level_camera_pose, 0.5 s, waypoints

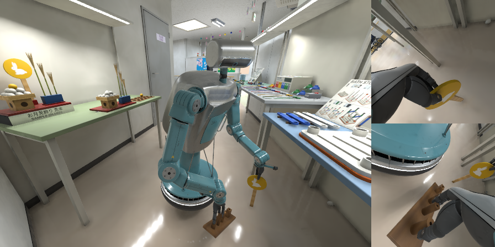R 168 773 510, -17 90 -41, 55 43 72, 78, tips 16 4 125, 21 97 127, 5 96 126. L 523 732 773, -7 98 -16, -44 -18 -88, 13, tips 15 -33 125, 21 -61 126, 4 -61 125. Base. Camera 1036, -1 37 93, 100 1 0
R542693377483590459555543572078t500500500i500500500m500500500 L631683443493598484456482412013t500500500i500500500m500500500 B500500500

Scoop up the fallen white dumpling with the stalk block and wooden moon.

R542693377484590460556542572063t500515500i499495501m501489499 L631681443491598481457479412013
